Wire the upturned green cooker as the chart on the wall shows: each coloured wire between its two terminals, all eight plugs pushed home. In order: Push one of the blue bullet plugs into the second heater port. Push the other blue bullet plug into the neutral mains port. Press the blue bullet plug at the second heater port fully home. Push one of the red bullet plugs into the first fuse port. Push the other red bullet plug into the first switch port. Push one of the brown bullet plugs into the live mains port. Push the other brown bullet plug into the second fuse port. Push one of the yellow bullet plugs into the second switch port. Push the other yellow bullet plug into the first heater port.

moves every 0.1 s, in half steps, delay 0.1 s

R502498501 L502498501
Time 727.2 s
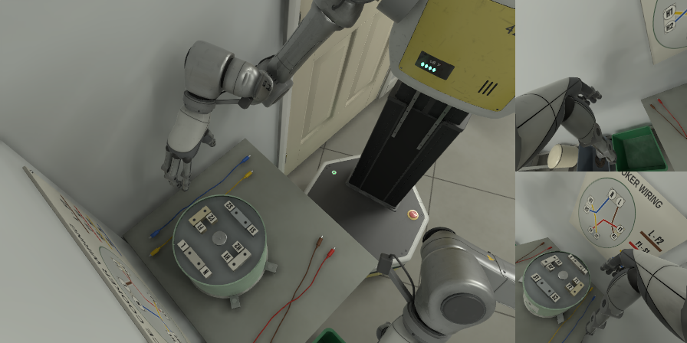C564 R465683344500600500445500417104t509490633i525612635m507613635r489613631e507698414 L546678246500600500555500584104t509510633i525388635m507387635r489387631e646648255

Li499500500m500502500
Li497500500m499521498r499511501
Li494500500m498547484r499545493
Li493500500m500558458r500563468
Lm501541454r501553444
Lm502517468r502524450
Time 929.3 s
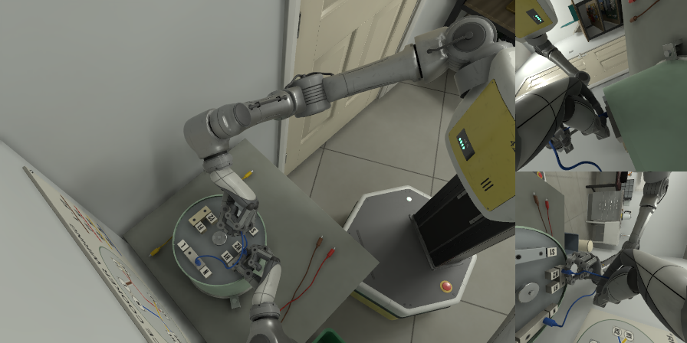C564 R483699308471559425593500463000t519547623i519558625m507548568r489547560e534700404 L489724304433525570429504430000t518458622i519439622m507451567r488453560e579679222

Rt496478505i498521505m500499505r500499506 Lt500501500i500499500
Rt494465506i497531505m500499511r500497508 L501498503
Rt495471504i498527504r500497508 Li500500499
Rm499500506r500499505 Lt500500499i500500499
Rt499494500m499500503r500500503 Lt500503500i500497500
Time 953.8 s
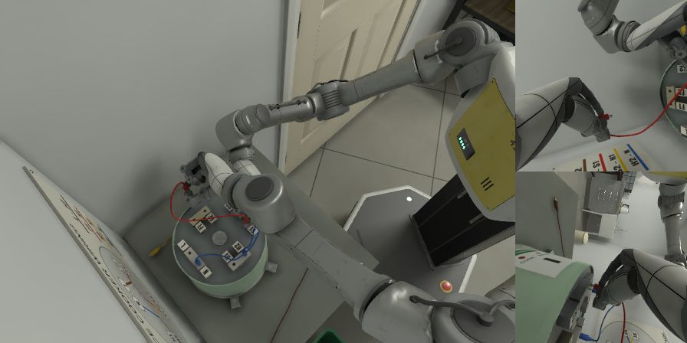C564 R490722324463544418590495456000t518543622i519562623m507549568r489546560e553727418 L461678326420559489514500401000t518462622i519439624m507452571r489454564e564623248

R502518501
R500520500t506533478
R503522499t505534478i509465472
R503524499t505534478
R502526501t505534478
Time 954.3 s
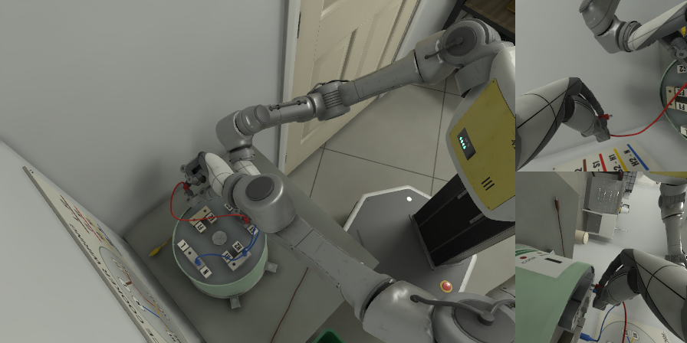C564 R490722324463544418590495456000t519543621i519563623m507549568r489546560e553727418 L461678326420559489514500401000t518462622i519439624m507452571r489454564e564623248

R500500500500500500500t505534479
Rt505534479
R501498498500500500500t505534478
Rt505534478
Rt505533478
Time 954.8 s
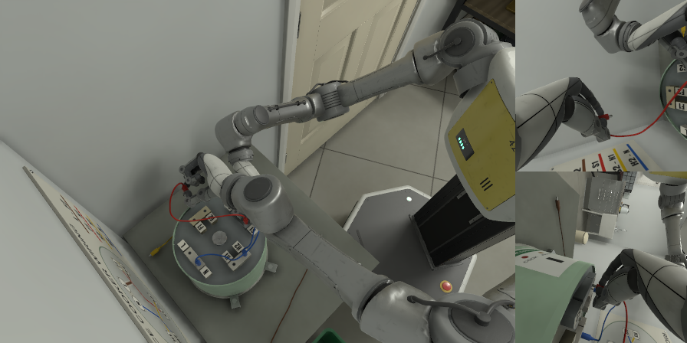C564 R489723324463544418590495456000t519543622i519563623m507549568r489546560e553727418 L460678326420559489514500401000t518462622i519439624m507452571r489454564e564623248

Rt505534478
Rt505533478i509465473
R502496501501500498500t503529482i507468478m500501498r500501498
R504494501t503524486i506472483m500501497
R502490501t502519490i505477487r500501498
R500488500t501514493i503482491m500501497r500501498
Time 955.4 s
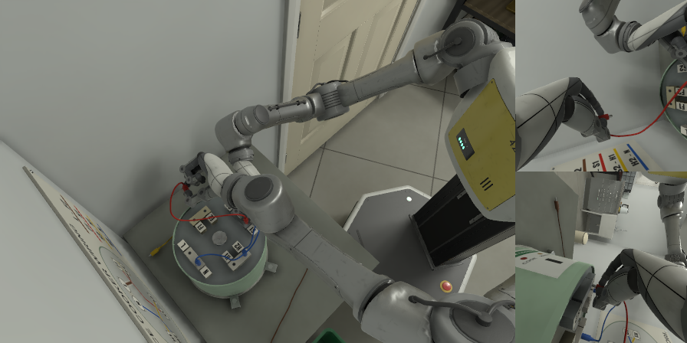C564 R490722324463545419590494456000t518543622i519562624m507550565r489547559e553727418 L460678326420559489514500401000t518462622i519439624m507452571r489454564e564623248

R500488500t501509496i502488495
R500490500t501507497i501491496m501500500r500501500
R500492500m500499502r500500501
Rt501508496m500499503
Rr500500501
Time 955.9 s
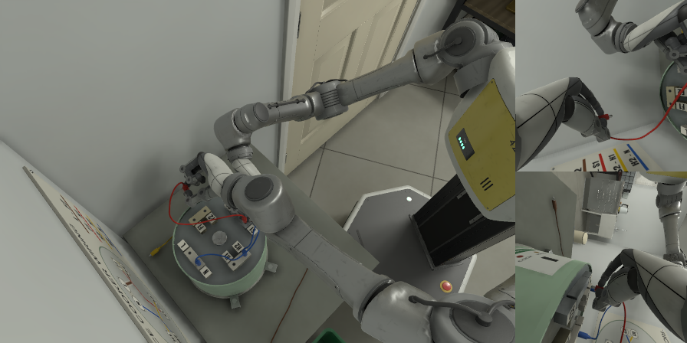C564 R489720324463545419590494456000t518541623i520561624m507549565r489547558e552726418 L460678326420559489514500401000t518462622i519439624m507452571r489454564e564623248

Rt501509496m500500502r500500501
hold
R502498501499500502500
R504498501496500505500 Lt500497499m500500501
R506500502491500507500t502510496 Lt500497499
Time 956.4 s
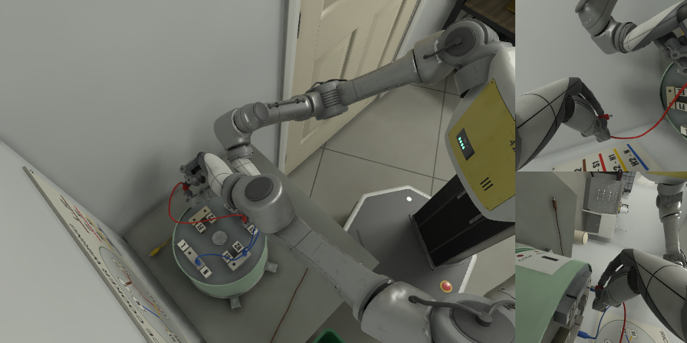C564 R489720324462543418590495456000t518540622i520561624m507549567r489547559e552726418 L460678326420559489514500401000t518462622i519439624m507452571r489454564e564623248

R506504502488500509500 Lt500496499
R504508501490500509500 Lt500496499
R504508501 Lt500496499
R503506499 Lt500496499
R503506499 Lt500496499
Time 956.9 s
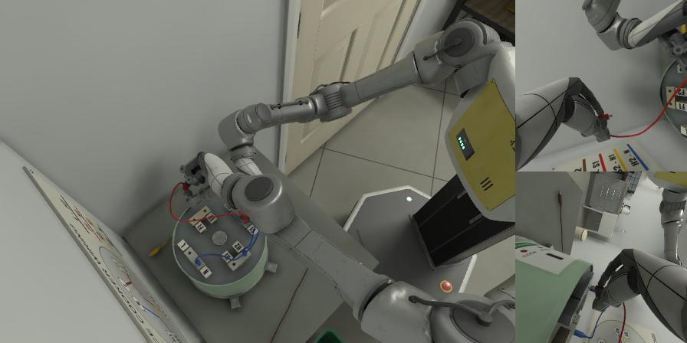C564 R489722324460536415590497457000t518541622i520561624m507549567r489547559e556730419 L460678326420559489514500401000t518462622i519439624m507452572r489454564e564623248

R502506501 Lt499497499
R502504501 Lt499497499
R502504501 Lt499496498
Lt499496498
R503502499t503512495i501490495 Lt499496499
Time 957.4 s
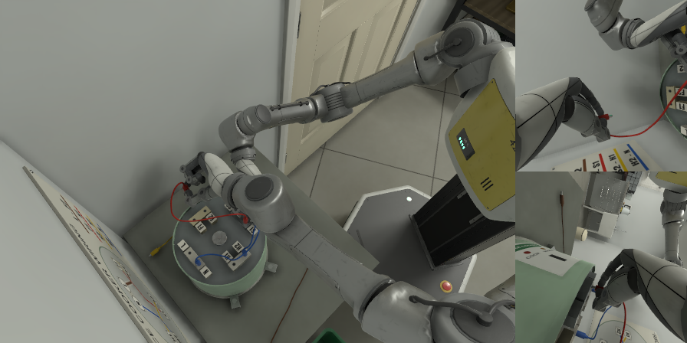C564 R490723324460536415590497457000t518541622i520561624m507549567r489547559e556730419 L460678326420559489514500401000t518462622i519439624m507452572r489454564e564623248

R503502499t503513494i501488494 Lt499497499
Rt504515493i502487493 Lt499497499
Rt504516493i503486493 Lt499496499
Lt499496499
Rt504516493i501485492 Lt499496499
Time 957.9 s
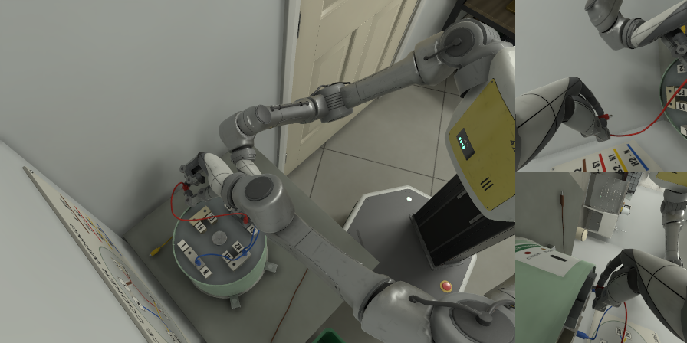C564 R490723324460536415590497457000t518541622i523561624m507549567r489547559e556730419 L460678326420559489514500401000t518462622i519439624m507452572r489454564e564623248

Rt504516493i499484491 Lt499496499
Lt499496499
Lt499496499
R503502499t505516493i502485492 Lt499496499
Rt505516492 Lt499496499
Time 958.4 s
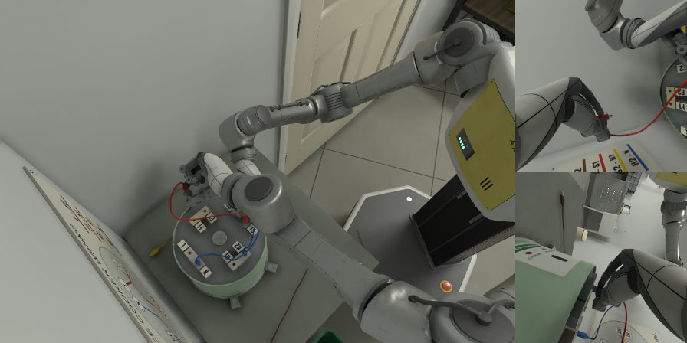C564 R490723324460536415590497457000t518541623i521561624m507549567r489547559e556730419 L460678326420559489514500401000t518462622i519439624m507452572r489454564e564623248

R503504499t505516492 Lt499496498
Rt505516492i496484490 Lt499496498
R500502500t500510496i496489494r500500501 Lt499496499
Rt501510496 Lt499497499
Rt501510496 Lt499497499
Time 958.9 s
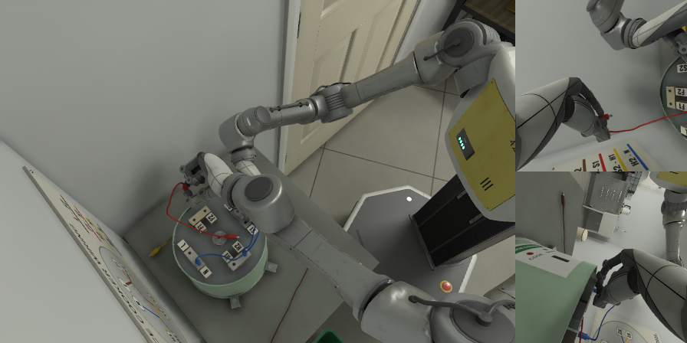C564 R490724324460535415590497457000t519546620i526554621m507549567r489547560e556730418 L460678326420559489514500401000t518462622i519439624m507452572r489454564e564623248

R502500501t501511496i496491495 Lt499496499
Rt501511496 Lt499496499
Rt501511496 Lt499496499
Ri495492495 Lt499496499
Rt502510495 Lt499496499
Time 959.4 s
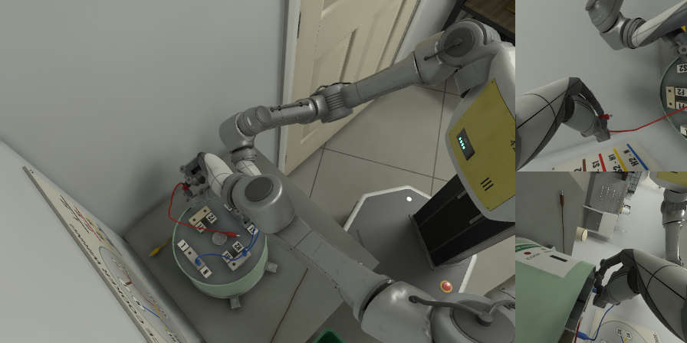C564 R490723324460536415590497457000t519547621i527554622m507549567r489547560e556730418 L460678326420559489514500401000t518462622i519439624m507452572r489454564e564623248

Rt501504498i495497498m500500498r500501498 Lt499496499
Rt500498500i494502500m500501497 Lt499496498
Rt499497501i495503501m500500501r500499500 Lt499496498
Rm500499504r500498503 Lt499496499
Rm500498506r500498504 Lt499497499
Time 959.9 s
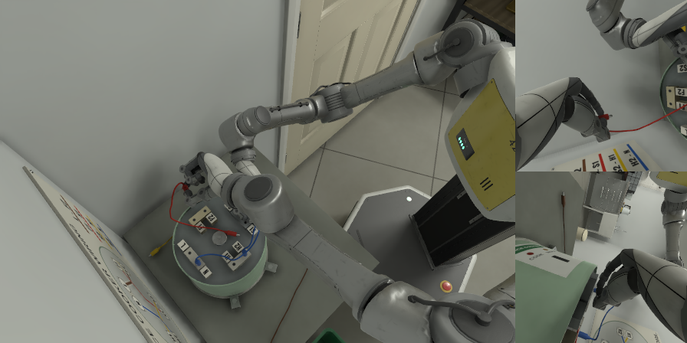C564 R490724324460536415590497457000t518543621i521557623m507549569r489546561e556730419 L460678326420559489514500401000t518462622i519439624m507452572r489454564e564623248

Rt501503499i501497498m500498505r500498504 Lt499496499
Rt502509496i502491494m500499503r500499502 Lt499496499
Rt503513494i502487492m500500499r500501500 Lt499496499
Rt502508496i500492495m500500497r500501497 Lt499496499
Rt500501500i500498499m500500497 Lt499496499
